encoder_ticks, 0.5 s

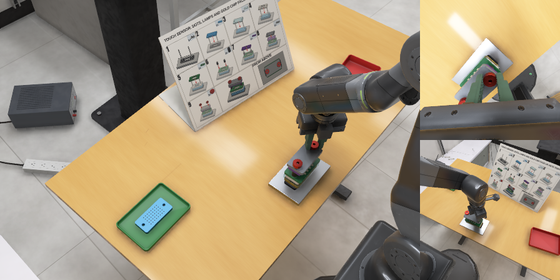R joints 14 26 108 0 45 -152, 401 -152 897, 0 0 -100, -67 -74 0, 23. Torso joints 421. Base. Camera 133 565 1863, 40 -45 -80, -75 -66 0
2208,2348,3280,2049,2563,320,23,421,0,0,2048

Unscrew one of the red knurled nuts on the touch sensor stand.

2207,2347,3280,2049,2565,292,33,422,0,0,2048
